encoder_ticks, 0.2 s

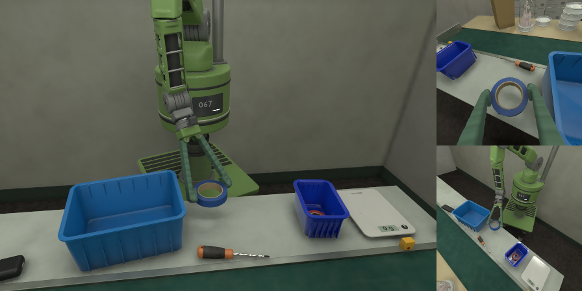R joints 34 58 130 144 45 -7, 568 -171 844, 62 9 -78, 14 -99 0, 111. Torso joints 105. Camera 1222 -483 1407, -78 40 -48, 46 89 1
2431,2706,3529,3684,2562,1965,111,105

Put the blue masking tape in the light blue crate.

2431,2672,3550,3676,2551,1976,99,105
